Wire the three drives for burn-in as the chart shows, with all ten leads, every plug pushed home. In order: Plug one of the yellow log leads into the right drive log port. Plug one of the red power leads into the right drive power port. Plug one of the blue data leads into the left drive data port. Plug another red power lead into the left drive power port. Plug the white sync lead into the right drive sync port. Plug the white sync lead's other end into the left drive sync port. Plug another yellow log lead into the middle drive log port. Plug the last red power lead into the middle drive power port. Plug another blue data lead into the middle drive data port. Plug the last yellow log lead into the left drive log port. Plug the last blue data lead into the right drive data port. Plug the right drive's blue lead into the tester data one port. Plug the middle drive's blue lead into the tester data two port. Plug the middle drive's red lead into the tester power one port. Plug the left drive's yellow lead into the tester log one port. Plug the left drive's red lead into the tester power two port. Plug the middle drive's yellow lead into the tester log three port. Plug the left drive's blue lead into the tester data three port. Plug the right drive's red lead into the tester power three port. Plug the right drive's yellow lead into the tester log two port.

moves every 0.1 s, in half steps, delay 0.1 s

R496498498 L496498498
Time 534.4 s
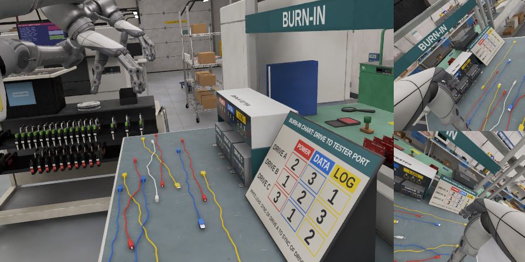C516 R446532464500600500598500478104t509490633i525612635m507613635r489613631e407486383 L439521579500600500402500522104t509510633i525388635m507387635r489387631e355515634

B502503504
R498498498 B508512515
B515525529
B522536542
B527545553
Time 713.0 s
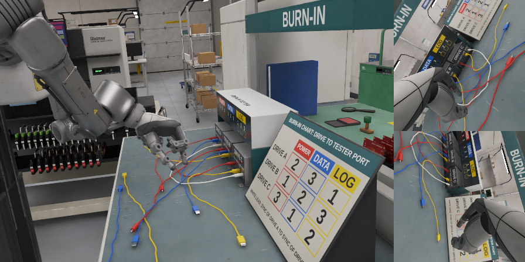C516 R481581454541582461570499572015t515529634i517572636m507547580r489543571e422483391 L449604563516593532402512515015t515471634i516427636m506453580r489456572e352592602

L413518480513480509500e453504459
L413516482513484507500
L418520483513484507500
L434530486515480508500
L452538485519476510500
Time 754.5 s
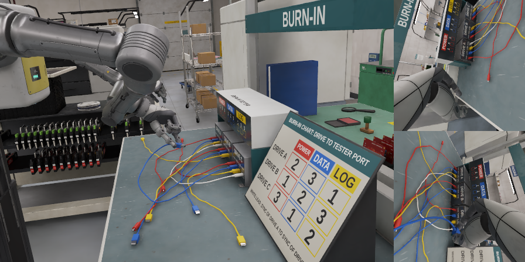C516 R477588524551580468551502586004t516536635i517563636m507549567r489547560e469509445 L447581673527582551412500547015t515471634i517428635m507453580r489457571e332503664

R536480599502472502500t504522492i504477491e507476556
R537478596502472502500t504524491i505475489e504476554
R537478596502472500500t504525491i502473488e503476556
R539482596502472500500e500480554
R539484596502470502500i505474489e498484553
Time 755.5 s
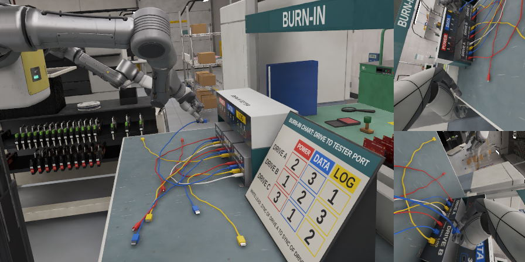C516 R499584575559581495504503600003t516537634i517563636m507549567r489547560e469501473 L447581673527582550412500547015t515471634i517428635m507453580r489457571e332503664

R555514544502480502500
R551504524504490502500
R543498509504496500500
R528496501
R512496499
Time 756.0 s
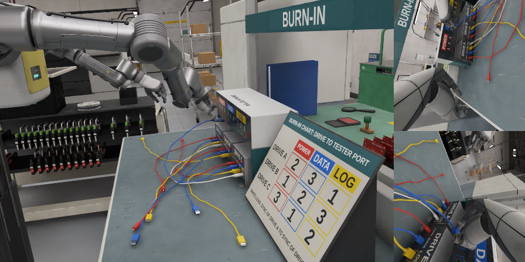C516 R512587587558581505489502599003t516537634i517563636m507549567r489547560e466504484 L447581673527582550412500547015t515471634i517428635m507453580r489457571e332503664

Rt504518494i504481493
Rt503512496i502487495
hold
Rt503512496
Rt503512497
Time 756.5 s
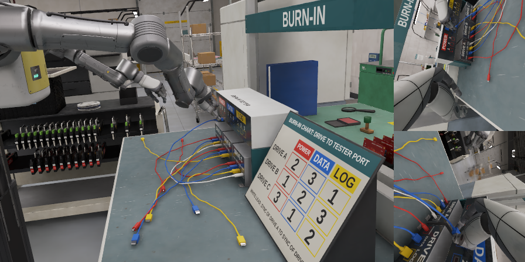C516 R514587587559581505489501599004t516536634i517563636m507549567r489547560e465505484 L447581673527582550412500547015t515471634i517428635m507453580r489457571e332503664

R499498494
R499496494
Rt503513496i502487496
hold
R498498496
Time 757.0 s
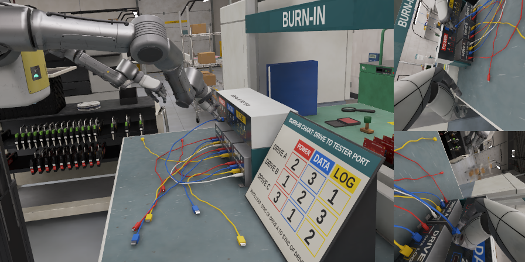C516 R514587587559581505489501599004t516536635i517563636m507549567r489547560e466504484 L447581673527582550412500547015t515471634i517428635m507453580r489457571e332503664

hold
hold
hold
R502500498502496500500t503513496i502485495
R506500497504494500500t503514496
R508500497t503514496
